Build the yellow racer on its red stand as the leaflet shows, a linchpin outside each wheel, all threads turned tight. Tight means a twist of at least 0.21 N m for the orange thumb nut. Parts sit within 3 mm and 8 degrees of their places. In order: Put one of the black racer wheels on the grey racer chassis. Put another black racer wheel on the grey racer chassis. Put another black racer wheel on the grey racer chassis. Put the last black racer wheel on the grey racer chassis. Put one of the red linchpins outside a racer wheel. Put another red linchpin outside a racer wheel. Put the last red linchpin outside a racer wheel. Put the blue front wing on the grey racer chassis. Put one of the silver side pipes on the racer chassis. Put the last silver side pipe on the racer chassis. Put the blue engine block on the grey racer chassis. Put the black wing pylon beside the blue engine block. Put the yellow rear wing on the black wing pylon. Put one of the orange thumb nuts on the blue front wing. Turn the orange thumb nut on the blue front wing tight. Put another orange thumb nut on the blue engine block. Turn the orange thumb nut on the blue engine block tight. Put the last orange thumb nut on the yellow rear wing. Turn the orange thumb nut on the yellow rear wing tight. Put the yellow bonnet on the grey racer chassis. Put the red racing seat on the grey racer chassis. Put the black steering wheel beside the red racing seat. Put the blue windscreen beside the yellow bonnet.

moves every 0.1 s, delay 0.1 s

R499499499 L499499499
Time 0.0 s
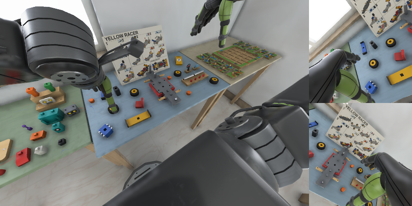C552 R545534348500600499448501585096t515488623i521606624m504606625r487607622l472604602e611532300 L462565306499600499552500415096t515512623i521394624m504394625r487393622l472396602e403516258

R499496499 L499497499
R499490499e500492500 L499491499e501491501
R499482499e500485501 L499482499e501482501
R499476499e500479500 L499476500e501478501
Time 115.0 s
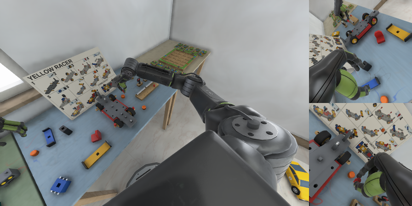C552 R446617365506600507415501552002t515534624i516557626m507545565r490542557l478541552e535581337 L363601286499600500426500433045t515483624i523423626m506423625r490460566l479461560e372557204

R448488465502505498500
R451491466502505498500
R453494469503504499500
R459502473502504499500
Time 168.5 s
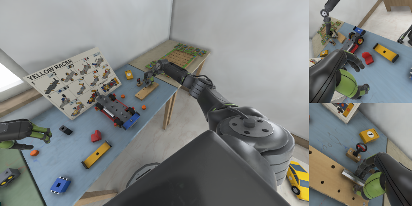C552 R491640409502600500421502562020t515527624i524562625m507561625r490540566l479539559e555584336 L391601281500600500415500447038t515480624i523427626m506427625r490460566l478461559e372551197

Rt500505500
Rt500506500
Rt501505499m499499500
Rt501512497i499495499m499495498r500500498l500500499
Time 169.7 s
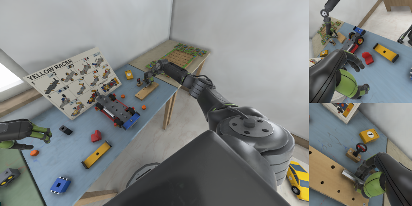C552 R491640409502600500421501562011t515532624i524558625m506557625r490540559l479540554e555584336 L391601281500600500415500447038t515480624i523427626m506427625r490460566l478461559e372551197

R501491499t501509498i499497499r500501498l500501498
R502484499t501508498m500496499e506491503
R500479497500498500500r499501499l500501499
R491477485500490500500t501507498
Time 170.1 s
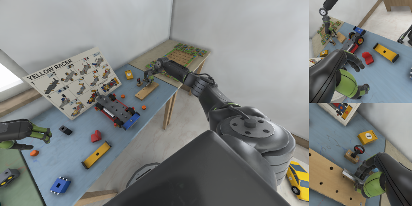C552 R491635409502600500420502561011t515532624i523558625m506558625r490541557l478541552e557581336 L391601281500600500415500447038t515480624i523427626m506427625r490460566l478461559e372551197

R480476472499480500500i500497499r500501499
R472480463499471500500t500506498m500497498r500501500
R466484457499466500500t500506499r500500501l501500501
R464487453499464500500i500498500
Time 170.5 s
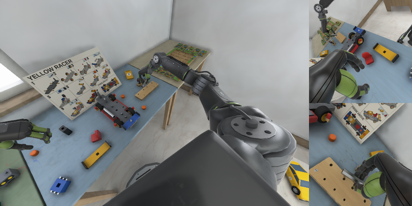C552 R479627394502600499403502524011t515531624i524558625m506557625r490542557l478542552e555580337 L391601281500600500415500447038t515480624i523427626m506427625r490460566l478461559e372551197

R464488451499463500500t500508498i499497499
R463488451499462500500
R463488451499462500500t500506498i499498499m500497499
R464489453499463500500t500505499i500498499r500500501l500499501
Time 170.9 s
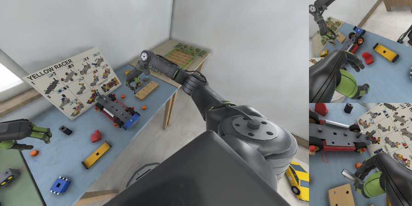C552 R463621373501600499405501468011t515532624i523558625m506558625r490542558l479542552e542579338 L391601281500600500415500447038t515480624i523427626m506427625r490460566l478461559e372551197

R466491455499465500500e457490499
R469493458499467500500t501507498i500497499
R473497463499471500500
R482508474499480500500t500506498r500500499l500500499
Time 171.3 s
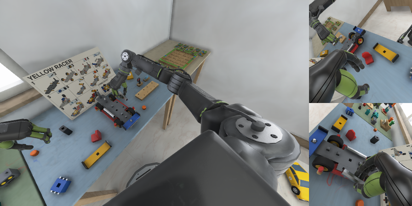C552 R449619354502600498433500426011t515532624i524558625m506558625r490542559l478541553e524576336 L391601281500600500415500447038t515480624i523427626m506427625r490460566l478461559e373551197

R491516487500490500500m500496498
R498513495500496500500t500507498r500501499l500501499
Rt501509498i499496499m500495498r500501499
Rt501510498l500501499
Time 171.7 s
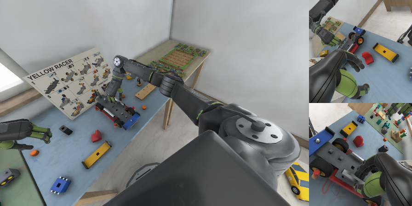C552 R446624351502600498441499419011t515532624i524558625m506558625r490542557l478541552e519577334 L392601281500600500415500447038t515480624i523427626m506427625r490460566l478461559e373551197

Rr500501499
Rt500509498
Rt500507498i499497499m499496498
Rt500505499i500498499m499497499r500499500
R502499500t500503499r500499502l501499501
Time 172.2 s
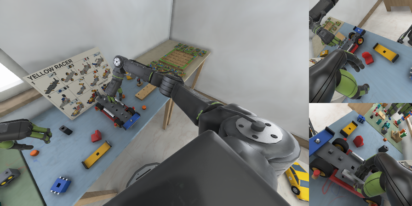C552 R446624351502600498441499419011t515532625i523558625m506558625r490543557l478542551e519577334 L392601281500600500415500447038t515480624i523427626m506427625r490460566l478461559e373551197

Rt500503499i500499499m500498499r500499503l501499502
Rt500503499r500499503l501499503
Rt500505499
Rt501508498i499497500m500496499
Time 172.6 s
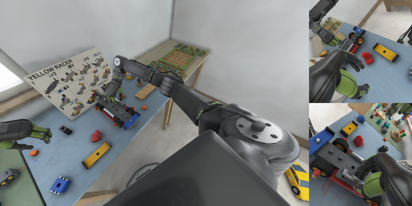C552 R446624351502600498441499419012t515531624i524558625m506558625r490542560l479541554e519577334 L392601281500600500415500447038t515480624i523427626m506427625r490460566l478461559e373551197

R501500499501500501500t501510497i499495499m500495498r499501498l500500499
R501501497503500503500l500501498
R502502497503500504500t500508498r500501497
R502504498t500507498i500496499l500501498
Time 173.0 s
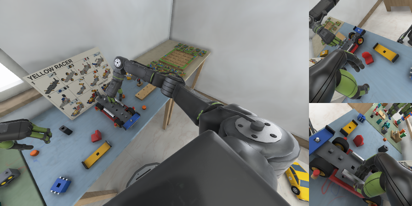C552 R446625350499600501441500419011t515532624i523558625m506557625r490542558l478541553e522579335 L392601281500600500415500447038t515480624i523427626m506427625r490460566l478461559e373551197

R501506499l500500499
R501507499t500506499i500497499m500496499
R501507499r500500501l501499501
R501507500t500505499i499498499m500497499
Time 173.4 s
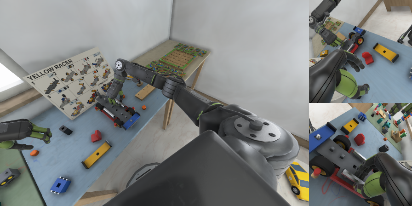C552 R446628350498600501441500419011t514531625i524557625m506557625r490543557l478541552e522581334 L392601281500600500415500447038t515480624i523427626m506427625r490460566l478461559e373551197

R502506500i499499500m500498499r500499502l501499502
Rt500504499r500499502
Rt500503499i500499500r500499503l500500502
Rr500499503l500500502
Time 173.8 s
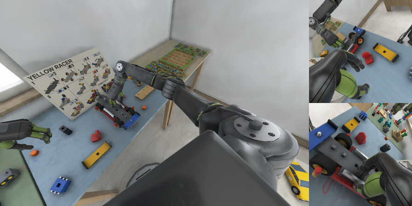C552 R446630350498600501441500419012t515531625i524558626m507557625r490541560l479540554e522581334 L392601281500600500415500447038t515480624i523427626m506427625r490460566l478461559e373551197

Rm500499499l500499503
Rt501502500r500500502
Rt501503500
Rt501504499m500498499
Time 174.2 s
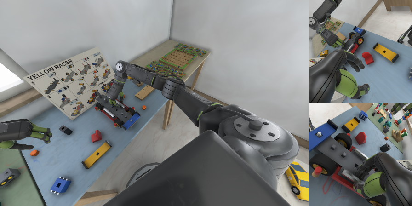C552 R446630350498600501441500419013t515530625i524558626m507558625r490541563l479539557e522581334 L392601281500600500415500447038t515480624i523427626m506427625r490460566l478461559e373551197

Rt500502500m500499500
Rt500499500i500501500m500501500r500500499
Rt500497500i500503500m500503500
Rt500495500i500505500m500505500
hold
Rt500499500m500502500
hold
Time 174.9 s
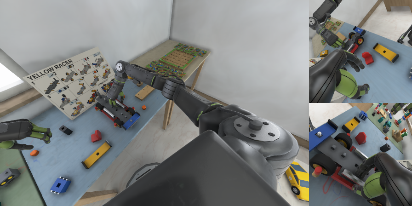C552 R446630350498600501441500419022t515526625i524562625m507563625r490541562l479539557e522581334 L392601281500600500415500447038t515480624i523427626m506427625r490460566l478461559e373551197

hold
Ri500501500
Rt500501500
Ri500501500
hold
Lt500503500i500498500m500497500
R501490499 L504505490500507499500i500497500
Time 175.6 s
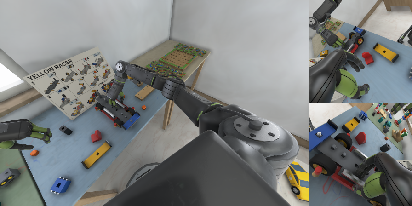C552 R446630350498600501441500419021t515527625i524563625m507563625r490541562l479539557e522581334 L392601281500600500415500447039t515480624i523426626m506426625r490460566l478461559e373551197

R502478499500501500500 L509513476500518496500
R511469502500510500500i500502500m500502500r500500502l500500501 L512520464501526494500t501504500i500496500m500496500
R525466504499523500500t500501499i500501500l500500502 L513525457501530493500t501502500i500498500m500498500
R537469507498533501500e562501509 L515527455500533493500t500506500i500494500m500494500
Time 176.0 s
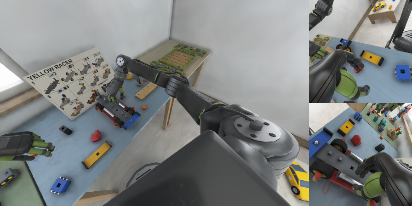C552 R451618352499600501428500431022t515528625i524565625m507564625r490541564l478539558e533580337 L396610267509600500402509481048t515484624i524422626m506422625r490460566l478461559e374555193

R543474509498539501500t500501500r500500502e568498505 L515528456500533492500t500502500i500498500m500498500
R544477509498541500500 L512529465500527494500t500505500i500495500m500495500
R543479508498542500500l501500501 L508528477500518496500
R542479509498542500500r500499501 L504519488500509498500
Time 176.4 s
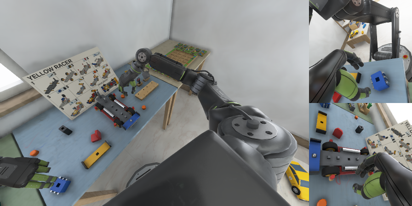C552 R469607356499600502401500486021t515529625i524565625m507565625r490541565l479539559e561578337 L400622252517598496404518520058t515489624i524417626m506417625r490460566l478461559e373559192

R543481509498542500500 L502507495
R543482509498541500500
R542484509498540500500
R532492508499533500500 L500499500
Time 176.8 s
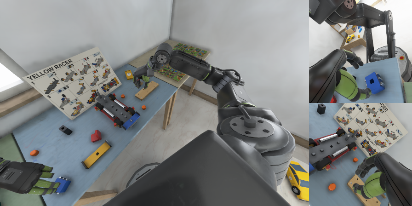C552 R488599361500600500412500548021t515529625i524565625m507565625r491540566l479539560e581572331 L401624251518598496404518522059t515490624i524416626m506416625r490460566l478461559e373559192

R521503505499522500500
R510506502499511500500
R504503500
hold
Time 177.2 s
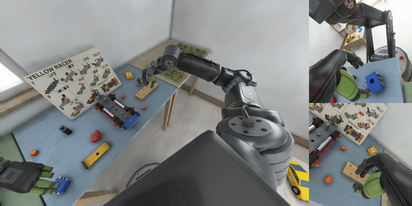C552 R494601363500600500425500566021t515529625i524565625m507565625r491540566l479539560e585571329 L401624251518598496404518522059t515490624i524416626m506416625r490460566l478461559e373559192

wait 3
R500499499
hold
R500499499
hold
hold
L502509498500501500500e499499505
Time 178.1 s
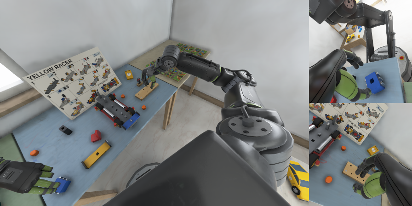C552 R494601362500600500424500565021t515529625i524565625m507565625r491540566l479539560e585571329 L401624251518598496404518522059t515490624i524416626m506416625r490460566l478461559e373559192

L503520497
L502524498500501499500
L502523498
L501519499
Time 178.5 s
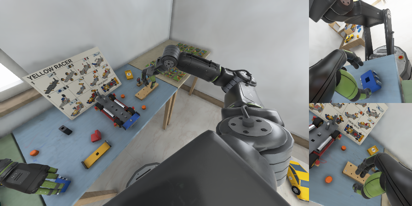C552 R494601362500600500424500565021t515529625i524565625m507565625r491540566l479539560e585571329 L402633250519598495405519524059t515490624i524416626m506416625r490460566l478461559e373561195

L500514499
L501507499
L501502499
hold
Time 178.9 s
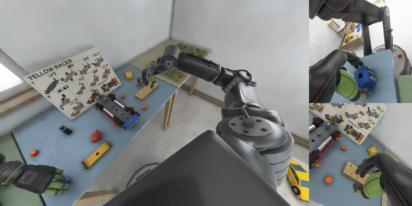C552 R494601362500600500424500565021t515529625i524565625m507565625r491540566l479539560e585571329 L402638250519598495405519523059t515490624i524416626m506416625r490460566l478461559e373563196

Lt500494500i500504500m500505500
hold
Lt500494500i500505500m500505500
Lt500496500i500505500m500505500
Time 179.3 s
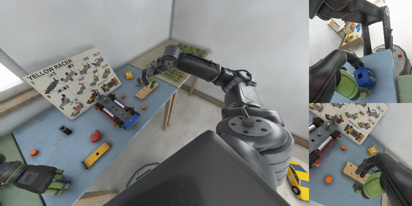C552 R494601362500600500424500565021t515529625i524565625m507565625r491540566l479539560e585571329 L402638250519598495405519523049t515485624i524420626m506421625r490460566l478461559e373563196

Lt500501500i500501500m500500501
Lt501487498i500506499m500506499r500500499l501500499
Lt502473494i499512498m500512497r500500497l501499497
Lt502468491i499516497m499515495
Lt502474493i499513497m499513496r500500497l501500497
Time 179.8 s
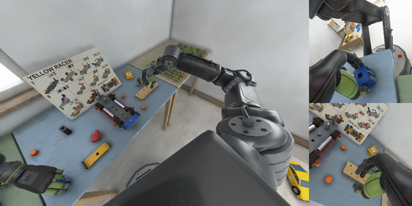C552 R494601362500600500424500565021t515529625i524565625m507565625r491540566l479539560e585571329 L402638250519598495405519523043t515481624i524423625m507423625r490460564l479460557e373563196

Lt502477495i499513498r500500497l500500498
Lt501481496i499511499m500510498r500500497l500500498
Lt501485497i499508499m500508498r500500497l500500498
Lt501488498i499506499m500506499r500500497l500499498
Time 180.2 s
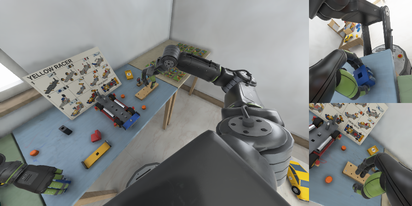C552 R494601362500600500424500565021t515529625i524565625m507565625r491540566l479539560e585571329 L402638250519598495405519523043t515482624i524423625m506423625r490460560l479460554e373563196

L501497500t500493499i500504499m500504499l500499498
L501485502500498500500t500494500i500504500r500499498
L502473508500494500500t500492499l500499499
L506472525500481501500t501488498i499505499m500505499r499499499
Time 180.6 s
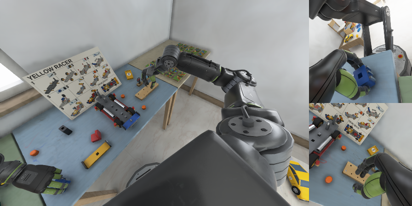C552 R494601362500600500424500565021t515529625i524565625m507565625r491540566l479539560e585571329 L402634251519598496404519521045t515483625i524423625m506423625r490460558l478459552e373561194

L509477543500468501500r499499499l500499499
L511481553500460500500r500499499e499493502
L512483557500457500500t501488498i500506500m500506499r500498499
L512484557500457501500t501487498i500507500
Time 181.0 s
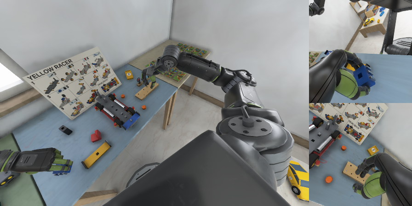C552 R494601362500600500424500565021t515529625i524565625m507565625r491540566l479539560e585571329 L406625271517598504405518473044t515482624i523423625m506423625r490458556l478458551e373559195

L513486554501458501500
L511487545502465501500e498490513
L509490535502474500500t501489498i499506499e498488517
L507491530501478500500i499505499m500505499e498487518
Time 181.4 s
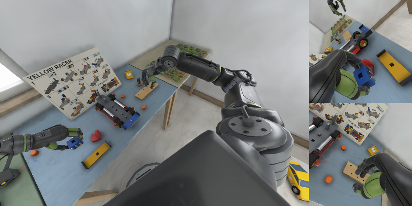C552 R494601362500600500424500565021t515529625i524565625m507565625r491540566l479539560e585571329 L410620292512599511435516426044t515482624i524423626m507423625r490457556l478458551e372556201

L507492528501478501500t501491499
L508492527501479501500
Re500499500 L509492527501480500500t501489498e501501522
Re500500500 L507492527500480500500t501488498e502513522
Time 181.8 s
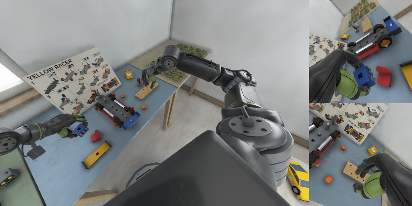C552 R494601362500600500424500565021t515529625i524565625m507565625r491540566l479539560e585571329 L413617305507599514461516409045t515483624i523424625m507424625r490457556l478458551e372552211

L506493526500479500500e503519523
L508491534500474500500i500506499e507525535
L511488548500464500500e515528556
L513486557500458500500e526520574
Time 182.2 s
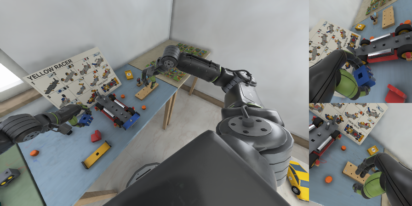C552 R494601362500600500424500565021t515529625i524565625m507565625r491540566l479539560e585571329 L416613320502599515497515401044t515483624i524424625m507424625r490457556l478458551e375562228

L514485559500456500500e538508582
L514487557500457500500e549500581
L513490553500459501500
L511499541500467501500
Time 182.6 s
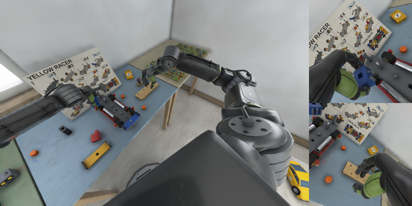C552 R494601362500600500424500565021t515529625i524565625m507565625r491540566l479539560e585571329 L421608346493599513558514419044t515483624i524424625m507424625r490457556l478458551e395563261

L507512523500480501500
L502516509500490501500
hold
hold
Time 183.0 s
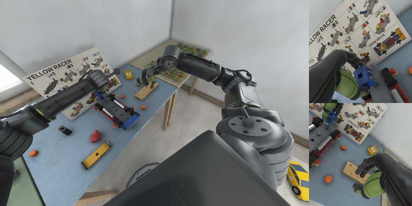C552 R494601362500600500424500565021t515529625i524565625m507565625r491540566l479539560e584571329 L424612355489599510577515438044t515483624i524424625m507424625r490457556l478458551e406565269

hold
hold
hold
hold
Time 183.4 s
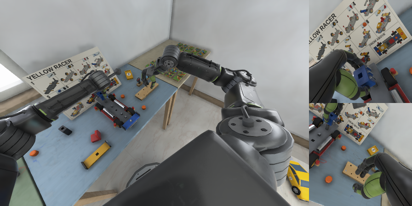C552 R494601362500600500424500565021t515529625i524565625m507565625r491540566l479539560e584571329 L424612355489599510577515438044t515483624i524424625m507424625r490457556l478458551e406565270

L499500499
hold
L499499498
hold
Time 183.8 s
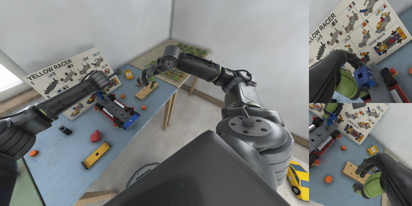C552 R494601362500600500424500565021t515529625i524565625m507565625r491540566l479539560e584571329 L424612355489599510577515438044t515483624i524424625m507424625r490457556l478458551e406566269

hold
L501499498500499500500
L502500497
L501503498499499500500
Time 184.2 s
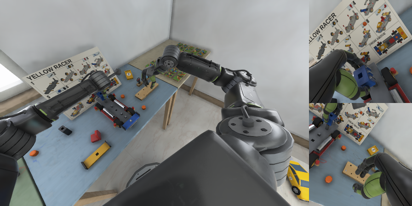C552 R494601362500600500424500565021t515529625i524565625m507565625r491540566l479539560e584571329 L424612355489599510577515439044t515483624i524424625m507424625r490457556l478458551e406566270

L500505499
L500506499
L500506499
L500506498
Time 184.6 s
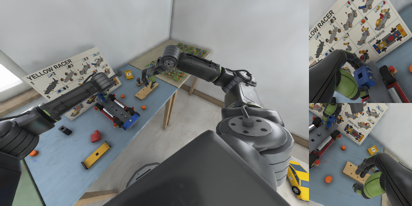C552 R494601362500600500424500565021t515529625i524565625m507565625r491540566l479539560e584571329 L424615355489599509578514439044t515483624i524424625m507424625r490457556l478458551e407567270

L500507498
L500510499
L500513499
L500515499e503505500
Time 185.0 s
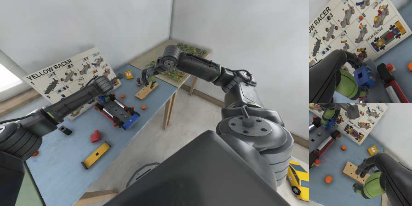C552 R494601362500600500424500565021t515529625i524565625m507565625r491540566l479539560e584571329 L424620355489599509578514439044t515483624i524424625m507423625r490457556l478458551e408570270

L500515499
L500509498
L500502498
hold
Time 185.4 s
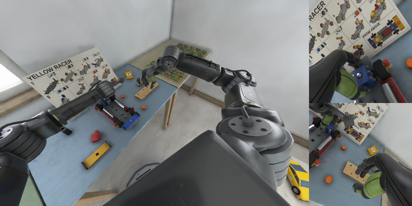C552 R494601362500600500424500565021t515529625i524565625m507565625r491540566l479539560e584571329 L424625355489599509578514439045t515483624i524423625m507423625r490457556l478458551e408572270

hold
Lt501494500i500503500m500503500
Lt500499500i500500501m500501500
Lt500502500i500498500m500498500
Lt500503500i500497500m500496500
Lt500503500
hold
Lr500502504l500500503
Lr500501504l501502505
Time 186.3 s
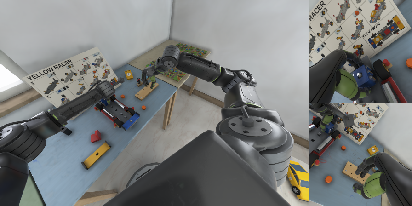C552 R494601362500600500424500565021t515529625i524565625m507565625r491540566l479539560e584571329 L424625355489599509578514439052t515487624i524420626m507419625r490457556l478458551e408572270

Lr500500505l501502506
Lr500501505l500501503
Lr500501505l500500502
Lm499500500r500501503l500500502
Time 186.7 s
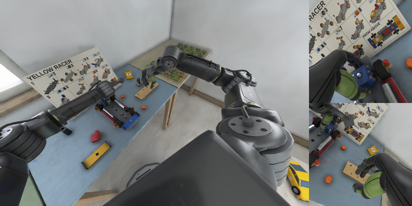C552 R494601362500600500424500565021t515529625i524565625m507565625r491540566l479539560e584571329 L424625355489599509578514439052t515487624i524420626m507419625r490459563l478460557e408572270

Lr500500502
L500492499
L500480499l500501501
L493474493500506500500t500499500m500501500
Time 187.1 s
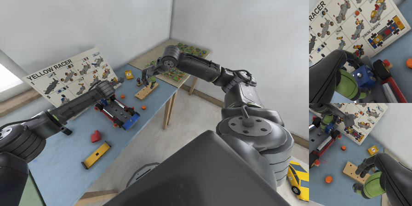C552 R494601362500600500424500565021t515529625i524565625m507565625r491540566l479539560e584571329 L424623355489599509578514439052t515487624i524420626m506419625r490460566l478460559e408570270

L481475482499515499500l501501501
L467482471497524499500t500497500i499502500m500502500l501500500e450485459
L458491463496532499500t500492499i499505499m500504499r500500498l501500498
L454497458495537498500t500497500i500502500m500502500r500501500l500500499
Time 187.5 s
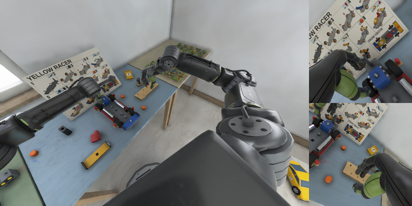C552 R494601362500600500424500565021t515529625i524565625m507565625r491540566l479539560e584571329 L414614346492599509558512420049t515485624i524421626m506421625r490460566l479461560e388564252

L453501456494539498500t500491499i500505500m500505499r500500498l500500499e460488433
L456501459496536499500t500499500i500501500m500501500r500500501l500500501e472481443
L462500465497531499500t500502500e482481455
L465501469497527498500t500503501i500499500m500500501
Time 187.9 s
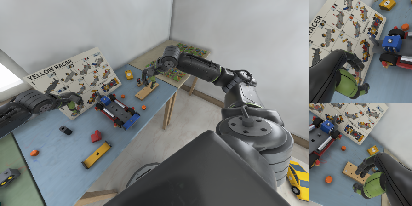C552 R494601362500600500424500565021t515529625i524565625m507565625r491540566l479539560e585571329 L395615329497600504507505400039t515479624i523425625m506425625r490460565l479461559e375558228

L467502471497526498500i500501500
L467503471497526499500i500501500
L470506473497524499500m500501500
L479512479498518499500
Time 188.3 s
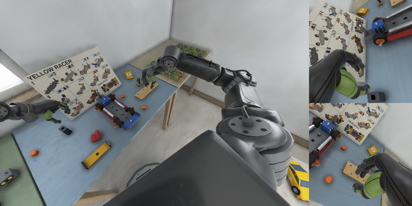C552 R494601362500600500424500565021t515529625i524565625m507565625r491540566l479539560e585571329 L381616316500600501468501405041t515481625i523425625m506425626r490460566l479461559e373560219

L488513487499512500500
L495507494
hold
hold
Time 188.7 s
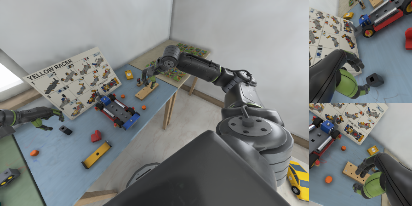C552 R494601362500600500424500565021t515529625i524565625m507565625r491540566l479539560e585571329 L376620312500600500454500411041t515481625i523425625m506425626r490460566l479461559e373562218

hold
L502510499500501500500
L502520498500502499500
L502524498499502499500
